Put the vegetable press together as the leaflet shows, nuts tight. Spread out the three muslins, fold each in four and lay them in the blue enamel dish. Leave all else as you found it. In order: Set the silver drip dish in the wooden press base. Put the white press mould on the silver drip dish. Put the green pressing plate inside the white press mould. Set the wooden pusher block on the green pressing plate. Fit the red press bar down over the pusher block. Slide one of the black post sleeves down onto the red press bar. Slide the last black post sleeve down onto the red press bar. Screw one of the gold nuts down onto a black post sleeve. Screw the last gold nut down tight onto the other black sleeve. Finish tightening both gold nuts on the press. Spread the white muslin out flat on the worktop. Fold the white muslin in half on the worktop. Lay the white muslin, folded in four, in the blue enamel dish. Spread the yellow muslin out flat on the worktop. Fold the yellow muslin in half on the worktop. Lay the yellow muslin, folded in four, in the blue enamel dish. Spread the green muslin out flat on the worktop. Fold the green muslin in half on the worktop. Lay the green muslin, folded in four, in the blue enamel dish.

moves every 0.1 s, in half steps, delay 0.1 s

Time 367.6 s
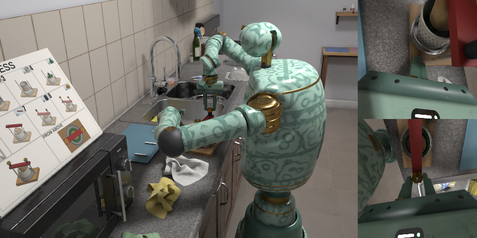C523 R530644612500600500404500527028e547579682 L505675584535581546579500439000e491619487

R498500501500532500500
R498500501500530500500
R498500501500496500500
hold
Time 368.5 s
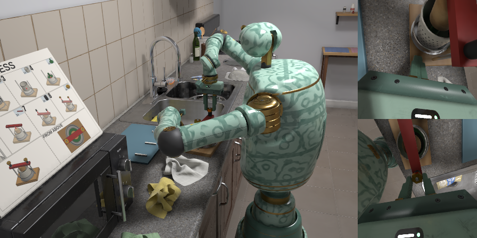C523 R530644612500600500409500541027e548578682 L505675584535581546579501439000e491619487

R500500500
hold
hold
hold
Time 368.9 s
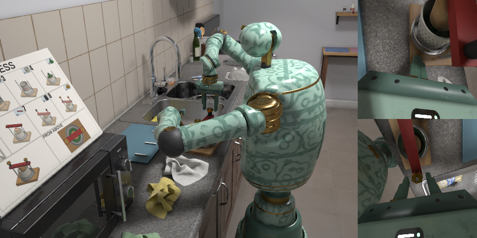C523 R530644612500600500409500541043e548578682 L505675584535581546579500439000e491619487

R498500501500478500500
R498500499500436500500
R499500498500402500500
R499500498500388500500
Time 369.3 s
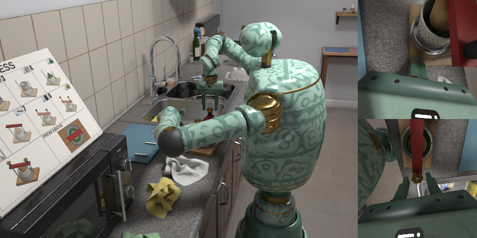C523 R530643612500600500400500500043e546582682 L505675584535581546579500439000e491619487

R500500500500388500500
R500502500500408500500
R500502500500450500500
R499500498
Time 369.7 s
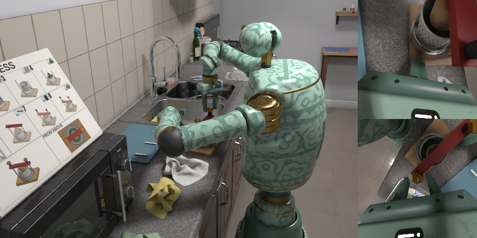C523 R530644611500600500418500443043e544589683 L505675584535582546579500439000e491619487

hold
hold
R500500500500500500500
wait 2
R498500501500500500460
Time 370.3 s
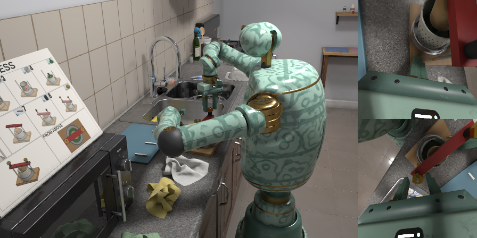C523 R530644611500600500419500441043e543589683 L505675584535581546579500439000e491619487

R498500501500500500460
R500500500500500500471
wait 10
R500500500500504500500
R500500500500512500500
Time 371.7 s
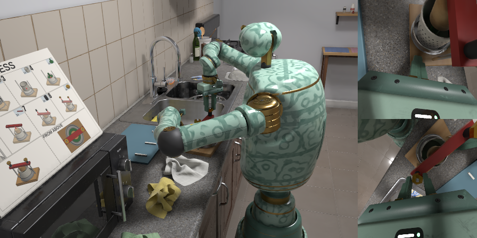C523 R530644611500600500419500441029e543589683 L505675584535581546579500439000e491619487

R500500500500520500500
R498500501500524500500
R498500501500524500500
R498500501500522500500
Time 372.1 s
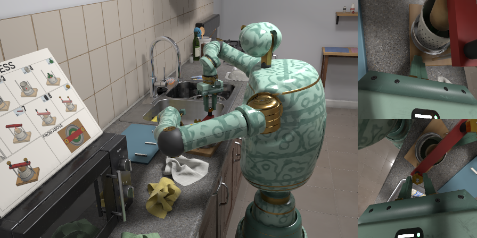C523 R530644611500600500412500453028e544587683 L505675584535581546579500439000e491619487

R500500500500522500500
R500500500500522500500
R500500500500524500500
R500500500499522498500
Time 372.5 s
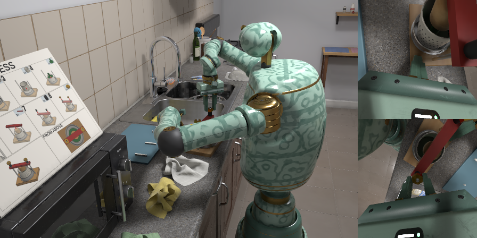C523 R530644611500600500406500467028e544585683 L505675584535581546579500439000e491619487

R500500500500496500500
hold
hold
hold
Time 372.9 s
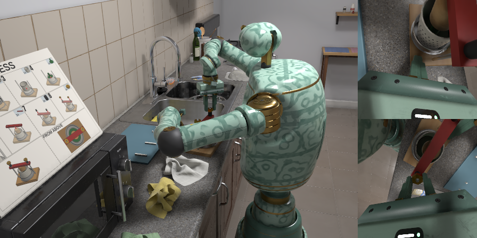C523 R530644611499600500405499467027e544585683 L505675584535581546579500439000e491619487

hold
R500500500500498500516
hold
hold
hold
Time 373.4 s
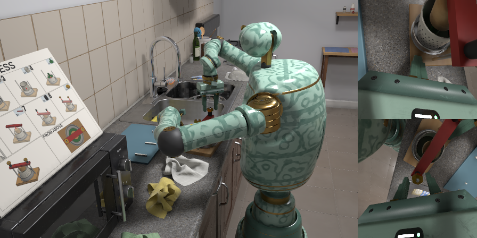C523 R530644611499600500406499467043e544586683 L505675584535581546579500439000e491619487

hold
R498482501 L500496500
R498462501500502500500 L499476498498498501510
R501452502500508500500 L494450493493492504508
R501452504500516500500 L485436483487484507503
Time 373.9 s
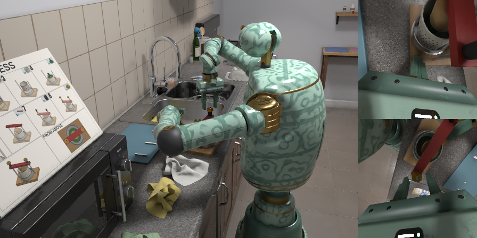C523 R529640611500600500406500467043e545583682 L505673584535582546579500439009e490618487

R499464511500526500500 L473434470484480508500
R494478518499532498500 L464440458482478509507
R491484527499534498500 L460446450482476511500
R490488534500534500497 L462454448482476511503
